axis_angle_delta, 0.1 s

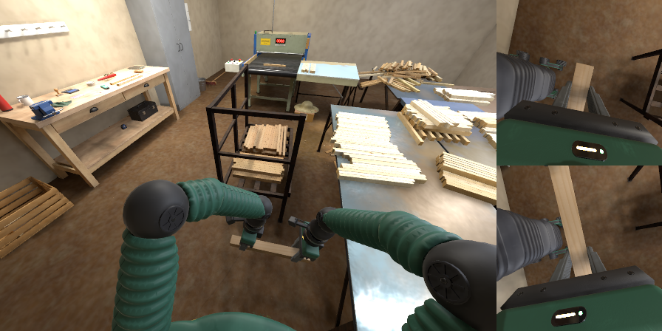R 429 -102 215, 0 21 -98, 100 0 0, 35. L 429 99 217, 0 21 -98, 100 0 0, 35. Base. Head 12 42. Camera 114 12 922, 73 16 -67, 21 -98 0

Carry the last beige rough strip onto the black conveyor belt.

right position: 0.1 0.1 0.0; rotation: -0.89 0.36 0.28 0.3; gripper: 0.0
left position: 0.0 0.1 0.0; rotation: -0.75 0.05 -0.66 0.4; gripper: 2.6
base: 2.4 3.5 0.4
